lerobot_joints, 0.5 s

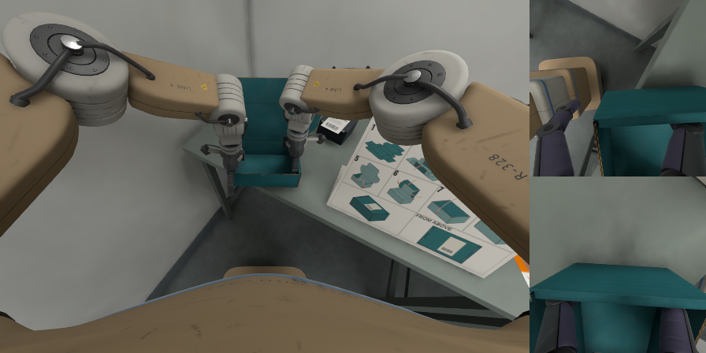R joints 96 -12 -129 45 -63 28 -26, 491 -101 29, 4 -4 -100, -100 1 -4, 47, tips 0 -31 146, 0 33 147. L joints 102 -7 -128 70 -60 22 -14, 436 105 29, 1 8 -100, 100 -5 1, 111, tips 0 64 146, 0 -64 147. Torso joints 521. Base. Head 0 55. Camera 91 0 529, 57 0 -82, 0 -100 0
{"right_j1.pos": 95.9, "right_j2.pos": -11.7, "right_j3.pos": -129.0, "right_j4.pos": 45.5, "right_j5.pos": -63.4, "right_j6.pos": 27.7, "right_j7.pos": -26.4, "right_grip.pos": 37, "right_thumb_x.pos": 0.0, "right_thumb_y.pos": -30.8, "right_thumb_z.pos": 146.2, "right_index_x.pos": 0.0, "right_index_y.pos": 32.5, "right_index_z.pos": 146.9, "left_j1.pos": 102.2, "left_j2.pos": -6.9, "left_j3.pos": -128.4, "left_j4.pos": 70.3, "left_j5.pos": -60.2, "left_j6.pos": 21.5, "left_j7.pos": -14.0, "left_grip.pos": 88, "left_thumb_x.pos": 0.0, "left_thumb_y.pos": 63.5, "left_thumb_z.pos": 146.1, "left_index_x.pos": 0.0, "left_index_y.pos": -64.0, "left_index_z.pos": 146.9, "t1.pos": 520.7, "forward.pos": 0.0, "left.pos": 0.0, "turn_left.pos": 0.0, "pan.pos": -0.1, "tilt.pos": 55.0}

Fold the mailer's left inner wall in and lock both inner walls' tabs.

{"right_j1.pos": 95.5, "right_j2.pos": -10.3, "right_j3.pos": -129.5, "right_j4.pos": 42.8, "right_j5.pos": -60.7, "right_j6.pos": 27.6, "right_j7.pos": -27.9, "right_grip.pos": 38, "right_thumb_x.pos": 0.0, "right_thumb_y.pos": -33.8, "right_thumb_z.pos": 146.2, "right_index_x.pos": 0.0, "right_index_y.pos": 31.0, "right_index_z.pos": 147.1, "left_j1.pos": 99.7, "left_j2.pos": -9.2, "left_j3.pos": -128.5, "left_j4.pos": 59.1, "left_j5.pos": -63.5, "left_j6.pos": 24.9, "left_j7.pos": -21.0, "left_grip.pos": 89, "left_thumb_x.pos": 0.0, "left_thumb_y.pos": 64.1, "left_thumb_z.pos": 146.3, "left_index_x.pos": 0.0, "left_index_y.pos": -64.3, "left_index_z.pos": 146.5, "t1.pos": 516.7, "forward.pos": 0.0, "left.pos": 0.0, "turn_left.pos": 0.0, "pan.pos": 0.0, "tilt.pos": 55.0}
